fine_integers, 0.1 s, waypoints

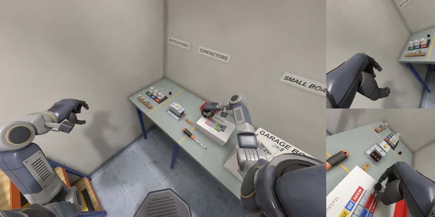R 555 -389 101, 3 1 -100, 72 69 3, 12, tips 15 28 124, 15 67 125, 6 43 74, -10 40 66, -22 39 60. L 467 283 347, 38 -6 -92, -91 14 -39, 32, tips 15 -15 125, 15 -78 126, 7 -44 74, -10 -40 66, -22 -39 59. Base. Camera 111 -12 724, 66 -10 -74, -15 -99 0
55536,-38877,10107,12287,28676,287,1159,1547,2824,12443,1531,6672,12547,628,4295,7377,-992,4039,6605,-2157,3889,5962,46719,28326,34655,-18596,21604,-4340,3156,1542,-1455,12450,1506,-7829,12566,660,-4393,7435,-978,-4035,6603,-2156,-3940,5929,0,0,0

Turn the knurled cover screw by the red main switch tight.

55560,-38642,9940,6268,30661,456,1275,1586,2691,12468,1520,6632,12543,617,4321,7345,-1003,4063,6565,-2096,3896,5886,46721,28354,34649,-18492,21713,-4283,3124,1534,-1472,12450,1500,-7847,12567,661,-4394,7446,-980,-4040,6618,-2080,-3947,5946,-14,-43,-3
